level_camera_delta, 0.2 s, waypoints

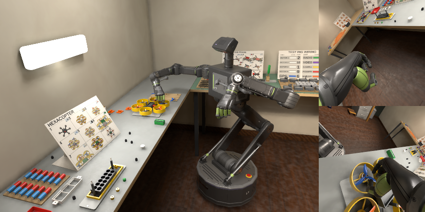R -35 715 1739, -1 100 4, 33 4 -94, 11, tips 17 29 106, 17 65 108, 7 43 74, -10 40 66, -22 39 59. L 301 582 1125, 0 100 0, 70 0 72, 7, tips 17 -31 106, 18 -63 108, 6 -43 74, -10 -41 66, -21 -39 60. Base. Camera 1590, -3 39 92, 100 8 0

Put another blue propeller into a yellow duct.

R500495500500501500499t500501500i500499499m500500500r500500500l500500500 L500500500500500500501t500500500i500500500m500500500r500500500l500500500 B500500500
